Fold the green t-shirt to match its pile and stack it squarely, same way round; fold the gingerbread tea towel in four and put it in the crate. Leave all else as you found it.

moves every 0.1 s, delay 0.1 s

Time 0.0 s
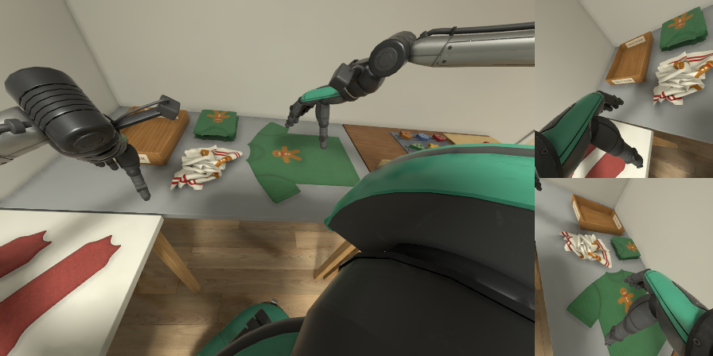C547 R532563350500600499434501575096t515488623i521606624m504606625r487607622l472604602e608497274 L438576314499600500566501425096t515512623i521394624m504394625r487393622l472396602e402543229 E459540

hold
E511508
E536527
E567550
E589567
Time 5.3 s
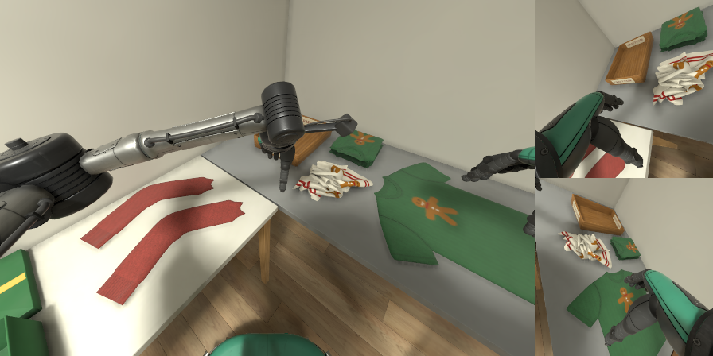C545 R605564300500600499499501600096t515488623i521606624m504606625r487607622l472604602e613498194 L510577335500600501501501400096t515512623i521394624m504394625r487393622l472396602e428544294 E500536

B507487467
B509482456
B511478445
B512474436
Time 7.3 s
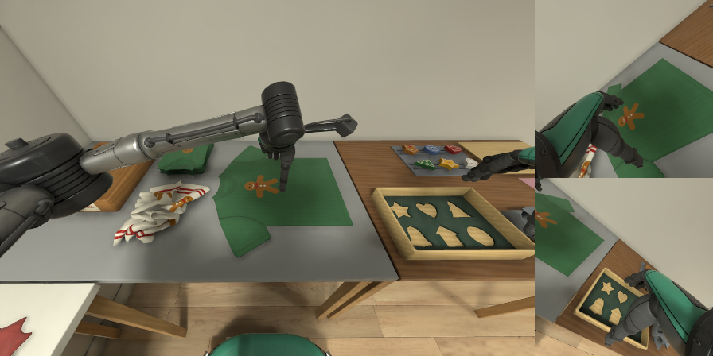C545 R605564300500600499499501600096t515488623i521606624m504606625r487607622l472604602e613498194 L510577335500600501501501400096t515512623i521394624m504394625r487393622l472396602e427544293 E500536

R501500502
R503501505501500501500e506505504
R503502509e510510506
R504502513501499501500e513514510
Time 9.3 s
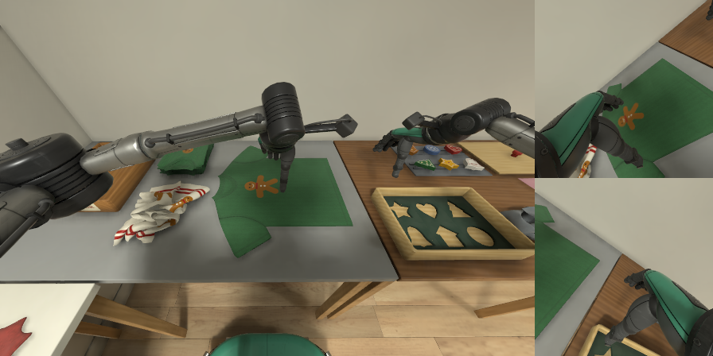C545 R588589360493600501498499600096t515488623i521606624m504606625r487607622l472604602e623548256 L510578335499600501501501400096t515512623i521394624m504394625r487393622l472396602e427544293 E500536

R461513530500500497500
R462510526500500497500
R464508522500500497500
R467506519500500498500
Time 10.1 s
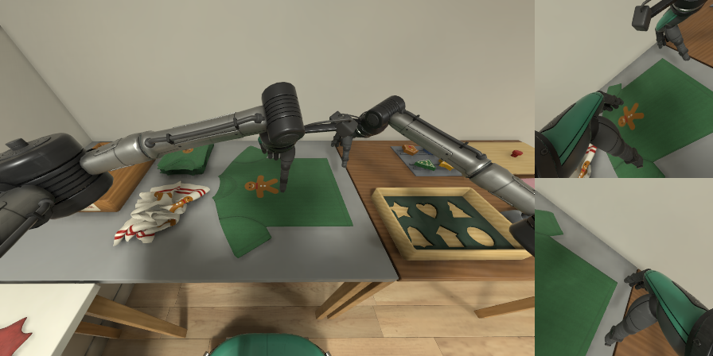C545 R562596376499600500499500600096t515488623i521606624m504606625r487607622l472604602e604556278 L510578335500600501501501400096t515512623i521394624m504394625r487393622l472396602e427544293 E500536

R494501502
hold
hold
hold
R500500500t500501500i500499500r500498500l500498501 L498501502t500499500i500501500r500503500l500502501
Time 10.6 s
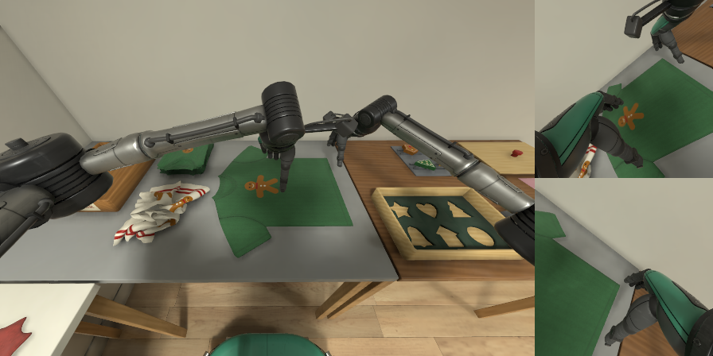C545 R560596377500600500498500600096t515488623i521606624m504606625r487607622l472604602e603557279 L510577334500600501501501400096t515512623i521394624m504394625r487393622l472396602e427544293 E500536

R500501501t500509502i500496501m500498500r500495500l500497502 L495503505t500492502i500504501m500503500r500505500l500503502
R500503501t500501501i500499501r500498500l500499500 L491507509t500499500i500501500m500502500r500502500l500501500
R499504502t500504501i500495501m500495500r500495500l500499501 L488509513t500496501i500505501m500505500r500504500l500501501
R499505502i500495500m500495500l500497502 L484512518m500505500l500503502
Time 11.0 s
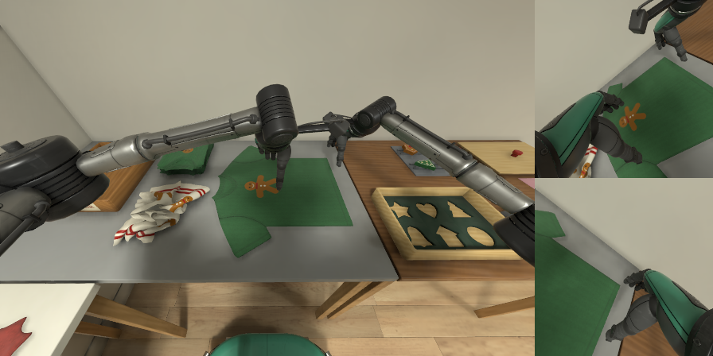C545 R560597378500600499498501600096t515492624i521602625m504604625r488602622l472601604e602557279 L506580338499600501501501400096t515508624i521398625m504397625r488397622l472399604e425545292 E500536

R500506503t500505500i500497500m500495500r500495500l500497502 L481515521t500495500i500506500m500505500r500505500l500503502
R500508504i500500499m500495500r500497500 L478517524t500497501i500501500m500501500r500504500
R500508504t500504501i500499500m500498500r500496500l500496502 L476518526t500488502i500505501m500503500r500505500l500504502
R500509504t500517501i500491501m500494500 L475520528t500499500i500503500r500502500l500501500
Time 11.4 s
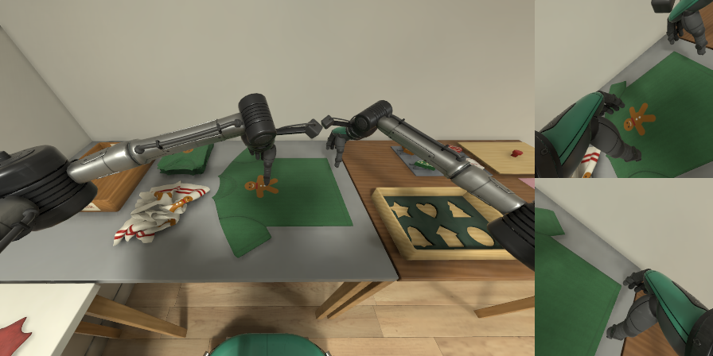C545 R560600379500600499498501600086t515497625i521598626m504598625r488597622l472597606e601558280 L497587348499600500501500400085t515502625i521403626m504401625r488404622l472403606e419548290 E500536

R500509504501500500500t500504500i500496500r500496500 L474520530500500499500t500500499i500504500m500505500r500504500l500502501e488504494
R500510504i500498499m500495500r500496500l500498501 L472521531t500502498i500502499m500505500l500503501e489503494
R500510504t500498499i500499499m500495500r500495500l501496502 L472521531t500499499i500504500m500505500r500505500l500503501
R500510505i500496500 L472522531t500496500i500504500m500505500
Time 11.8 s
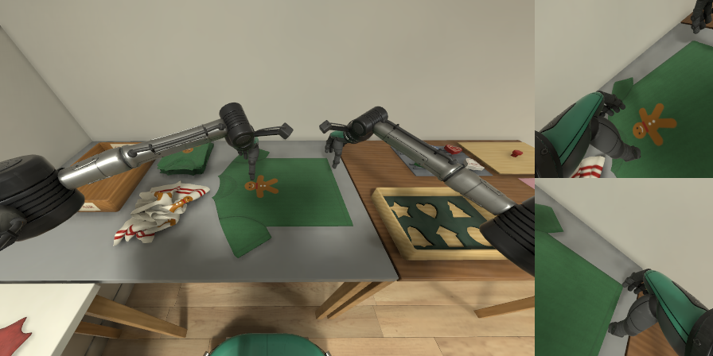C545 R560605381500600500498500600074t515503625i521592625m504591625r488592622l472593608e599560280 L486596360499600500501500400077t515500624i521408625m504407625r488408622l472407608e415551287 E500536

R500510504t500508500i500495501r500496500l500496501 L473521531t500494500i500505500m500505500r500505500l500504501
R500510504t501521499i500489501m500494500r500497500 L474520529501499499500m500505500l500503501
R500509504t500502500i500497500m500495500r500496500l500496501 L475519528t500495500i500504500m500505500r500505500l500504501
R500508504t500497500i500499499r500497500 L477517525i500502500m500501500
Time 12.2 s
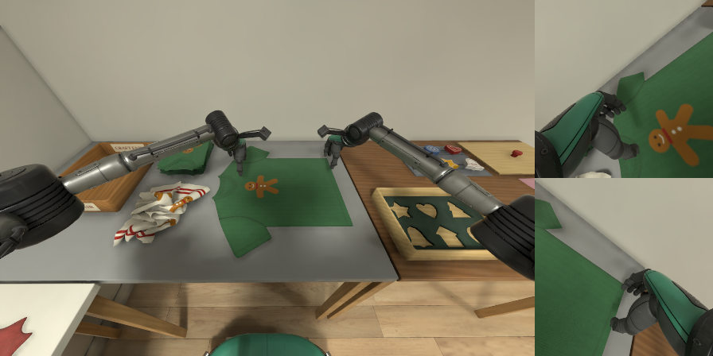C545 R560609383500600500498500600052t516517625i521583626m504585625r488587622l472589609e597561281 L474605373500600500501500400066t515494624i521414625m504413625r488413622l472411609e415553287 E500536

R500506503t499500500r500495500l500496500 L480515523t500488500i500507500m500503500r500504500l500504500
R500505503t500511499i500497500m500497500l500497500 L484512519t500498500i500502500r500502500l500502500
R500505502t500502500i500496500m500495500r500496500l500497500 L487510515t500496500i500505500m500505500r500504500l500504500
R500504501t500498500i500495500r500497500l500497500 L490507511t500499500m500505500
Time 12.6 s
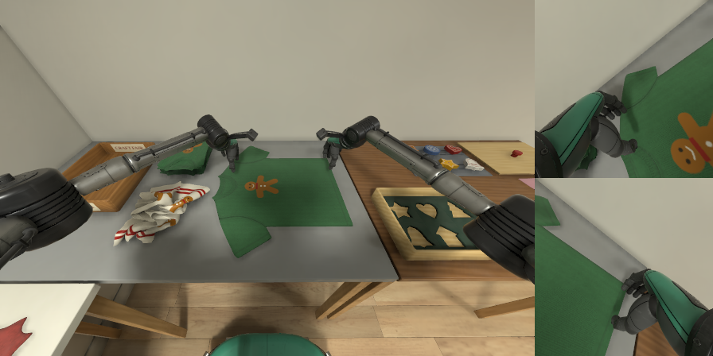C545 R560612384500600500498500600048t515519624i521582626m504582625r488582622l472584609e596562282 L467611381500600500501500400056t515488624i521418625m504417625r488417622l472416609e417555287 E500536

L494505507t500490499i500505500m500502500r500503500
L498502503t500499500i500501500m500502500
L499500500500500500500t500501500
hold
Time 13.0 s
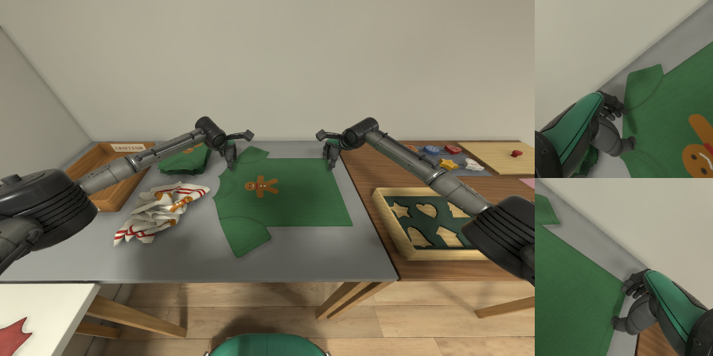C545 R560612384500600500498500600050t515515625i521580625m504580625r488580622l472582609e596562282 L465612383500600500501500400048t515484624i521421625m504420625r488420622l472418609e418556287 E500536

L500499500
R500500500
L500500500
R500502500 L500502500e500497501
R499504500 L500505500
R499508500 L500507501
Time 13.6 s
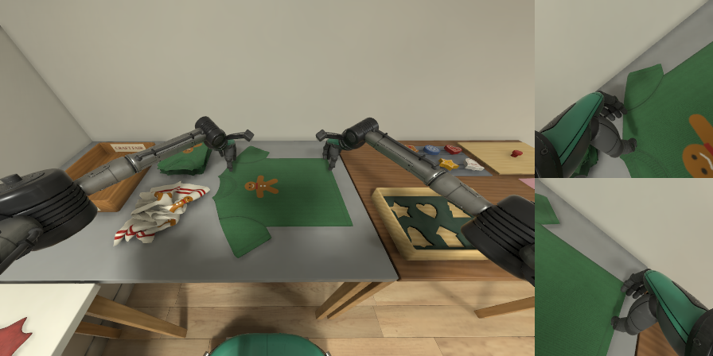C545 R560613384500600500498500600050t515515625i521580625m504580625r488580622l472582609e595563282 L465613383500600500502500400050t515486624i521421625m504421625r488420622l472418609e418555288 E500536

R499509500 L500509501
R499509500 L500508501
R499506500 L500506501
R499503500 L500503501
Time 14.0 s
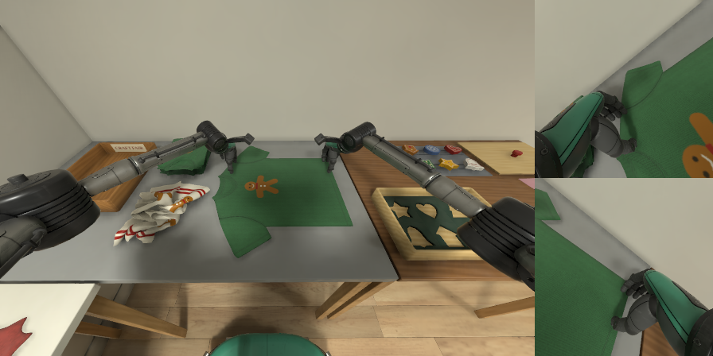C545 R560616384500600500498500600050t515515625i521580625m504580625r488580622l472582609e594564282 L465616383500600500501500400050t515486624i521421625m504421625r488420622l472418609e419556288 E500536

L500501500
hold
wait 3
R501499499
hold
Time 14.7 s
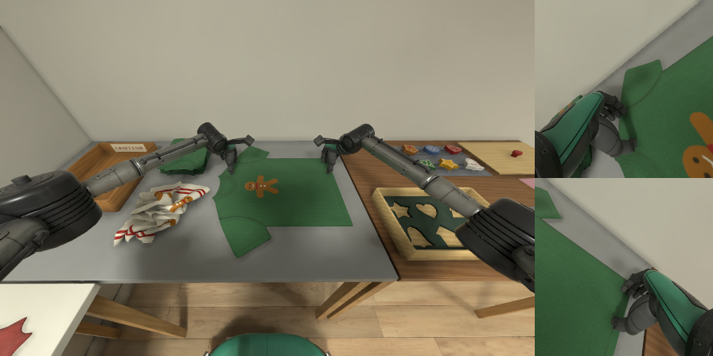C545 R559617385500600500498500600050t515515625i521580625m504580625r488580622l472582609e594564282 L465617383500600500501500400050t515486624i521421625m504421625r488420622l472418609e419557288 E500536

hold
hold
R500501500 L500501500
R500503500 L500503500
hold
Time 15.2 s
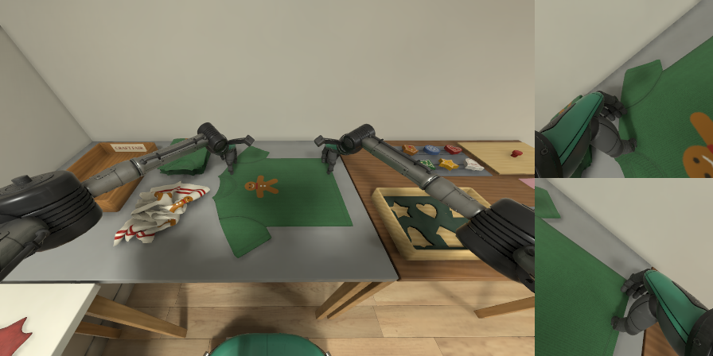C545 R560617384500600500498500600050t515515625i521580625m504580625r488580622l472582609e594564282 L465618383500600500502500400050t515486624i521421625m504421625r488420622l472418609e419557288 E500536

L500501500
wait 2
R500501500 L500501499
R500502500 L500502500
R500502500 L500502500
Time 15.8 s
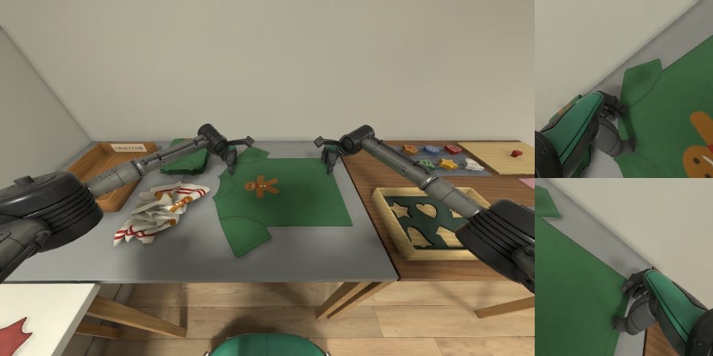C545 R560618384500600500498500600050t515515625i521580625m504580625r488580622l472582609e594564282 L465618383500600500501500400050t515486624i521421625m504421625r488420622l472418609e420557288 E500536

hold
hold
R500501500 L500502500i500499500
R500502500t500502500i500497500m500497500r500497500l500498500 Lt500498500i500502500m500502500r500502500l500502500
Rt500506500i500496500m500498500r500494500l500495500 L500502499t500490499i500505500r500506500l500507500
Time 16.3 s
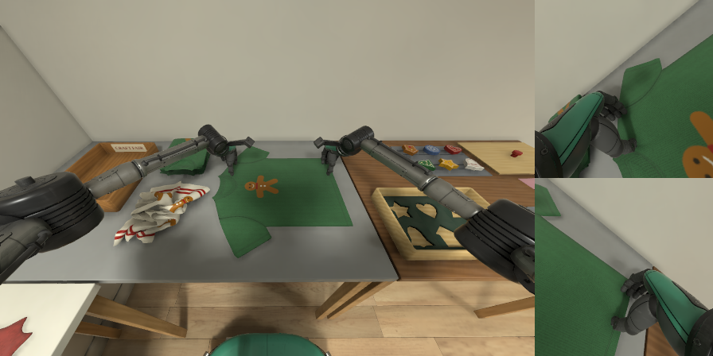C545 R560619385500600500498500600050t515514625i521579625m504579625r488580622l472581609e594565282 L465619384500600500501500400049t515486624i521421625m504421625r488420622l472418609e420557288 E500536

Rt501520497i500490499m500495499r500494500l500495500 Lt501479496i500511498m500505499
Rt503532492i500484497m500491498r500495500l500495500 Lt502473494i500514498m500508499r500505500l500505500
Rt502524493i500486497m500491498r500495500l500494500 Lt501482496i500511498m500508499r500505500l500505500
Rt501508498i500492499m500493500r500493500l500492500 Lt500495500r500507500l500506500
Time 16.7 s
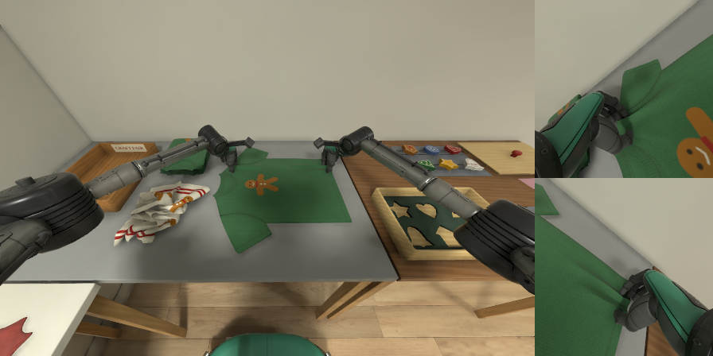C545 R560619385500600500498500600015t517539620i521566624m504571624r488573622l472575609e594565282 L465619383500600500501500400017t516463620i521433624m504428624r488427622l472425609e420557288 E500536

Rt499497502i500498501r500493500l500493500 Lt499503502i500502500m500503500r500506500l500506500
Rt499492503i500502501m500500501r500497500l500498500 Lt499507503i500498501m500500501r500502500l500502500
Rt499486504i500507501m500503501r500503500l500503500 Lt499512503i500494502m500498501r500497500l500497500
Rt499483504i500509502m500505502r500506500l500506500 L500501500t499515503i500492502m500496502r500495500l500495500
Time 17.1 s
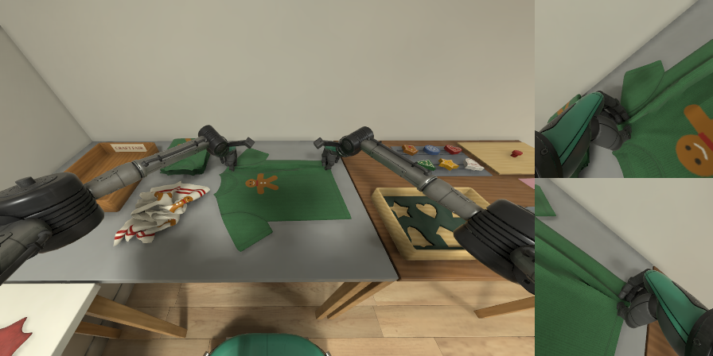C545 R560619385500600500498500600012t516538621i521563624m504567624r488567622l472568609e594565282 L465619383500600500501500400016t516464622i521436624m504432624r488432622l472431609e420557288 E500536

Rt499486503i500507501m500505501 Lt500513502i500493501
Ri500504501 Lt500510501i500494501m500497501
R500501500t499495500i500503500m500503500 Lt500507501i501495501m499497501
Ri500501500 Lt500506501
